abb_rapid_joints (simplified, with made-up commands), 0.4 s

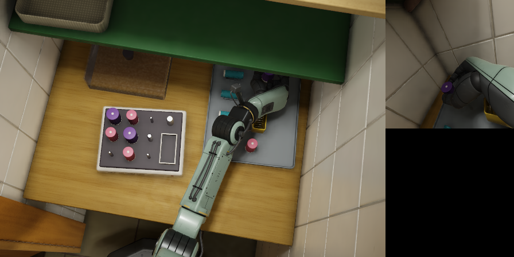R joints -12 19 77 -33 -36 107, 824 110 939, 73 46 -50, 53 -85 0, 16, tips 19 31 148, 21 79 150, 8 52 83, -13 49 74. Torso joints 692. Base. Camera 261 -8 2273, 21 15 -97, 57 -82 0
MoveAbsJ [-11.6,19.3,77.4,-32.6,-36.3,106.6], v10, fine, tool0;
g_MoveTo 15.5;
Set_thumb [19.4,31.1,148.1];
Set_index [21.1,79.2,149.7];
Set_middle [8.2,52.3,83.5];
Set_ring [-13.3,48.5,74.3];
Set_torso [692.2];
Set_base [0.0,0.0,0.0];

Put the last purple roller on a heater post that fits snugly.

MoveAbsJ [-18.4,8.9,96.7,-31.9,-46.2,104.5], v300, fine, tool0;
g_MoveTo 0.8;
Set_thumb [21.3,49.0,143.4];
Set_index [22.9,62.2,144.7];
Set_middle [8.2,52.2,78.2];
Set_ring [-13.3,49.4,70.3];
